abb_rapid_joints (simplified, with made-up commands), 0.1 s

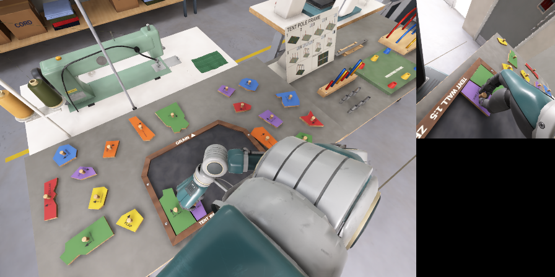R joints -23 47 -21 129 58 -61 -51, 228 -105 32, -1 0 -100, 11 99 0, 4, tips 15 35 124, 24 55 126, 7 52 125, -10 43 56, -22 42 51. Torso joints 812. Base. Head -44 59. Camera 99 -51 697, 37 -35 -86, -70 -72 0
MoveAbsJ [-22.5,47.1,-21.3,129.4,57.5,-60.6,-50.7], v10, fine, tool0;
g_MoveTo 3.8;
Set_thumb [15.2,34.6,124.3];
Set_index [24.4,55.0,126.3];
Set_middle [6.6,51.8,125.3];
Set_ring [-10.1,43.3,55.8];
Set_little [-21.6,41.9,51.2];
Set_torso [811.9];
Set_base [0.0,0.0,0.0];
Set_head [-44.3,59.3];

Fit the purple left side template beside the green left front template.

MoveAbsJ [-22.3,46.6,-21.8,129.3,56.9,-60.7,-50.4], v20, fine, tool0;
g_MoveTo 0.0;
Set_thumb [17.9,42.3,122.2];
Set_index [22.0,45.8,123.1];
Set_middle [6.6,51.7,125.2];
Set_ring [-10.2,43.6,55.5];
Set_little [-21.0,41.5,51.7];
Set_base [-0.1,-0.1,0.0];
